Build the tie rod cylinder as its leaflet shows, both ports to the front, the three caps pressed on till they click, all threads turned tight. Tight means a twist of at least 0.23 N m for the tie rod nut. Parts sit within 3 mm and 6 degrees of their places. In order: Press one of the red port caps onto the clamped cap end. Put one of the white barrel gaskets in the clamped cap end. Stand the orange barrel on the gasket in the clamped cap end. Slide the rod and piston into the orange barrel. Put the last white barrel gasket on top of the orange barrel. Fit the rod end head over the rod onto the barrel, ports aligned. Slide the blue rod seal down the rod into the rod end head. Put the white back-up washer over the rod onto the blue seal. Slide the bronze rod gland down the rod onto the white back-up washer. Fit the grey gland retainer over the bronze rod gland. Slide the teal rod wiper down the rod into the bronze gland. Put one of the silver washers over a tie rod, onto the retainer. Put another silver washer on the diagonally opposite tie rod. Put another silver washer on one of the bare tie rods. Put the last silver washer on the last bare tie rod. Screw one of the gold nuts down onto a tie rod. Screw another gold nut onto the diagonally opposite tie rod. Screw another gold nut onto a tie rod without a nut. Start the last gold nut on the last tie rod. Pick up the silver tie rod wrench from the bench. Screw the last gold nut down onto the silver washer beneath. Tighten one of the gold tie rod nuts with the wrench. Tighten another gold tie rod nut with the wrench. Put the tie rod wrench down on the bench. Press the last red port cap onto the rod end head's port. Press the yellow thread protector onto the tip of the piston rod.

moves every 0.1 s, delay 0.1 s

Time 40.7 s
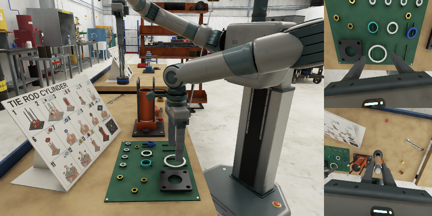C519 R450506521501600500497500600028e483464597 L511593413500600500480500598090e585500378

R544446454e515458460
R548454451e513465458
R550464449e512471456
R549476449e510477458
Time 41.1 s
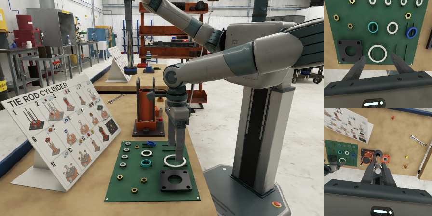C519 R464491506501600500497500600028e487451585 L511593413500600500480500598090e585500378

R547487453e508483460
R540498460e505490467
R532509469e502497474
R522521479e497505483
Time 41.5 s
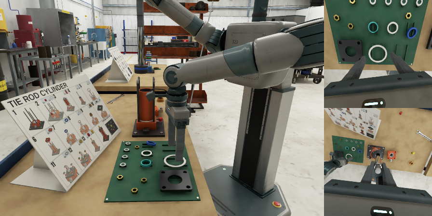C519 R478489490500600500497500600028e490444572 L511593413500600500480500598090e585500378

R514530488e493511490
R507532495e491514495
R504527499e492513497
R503516501e495509497
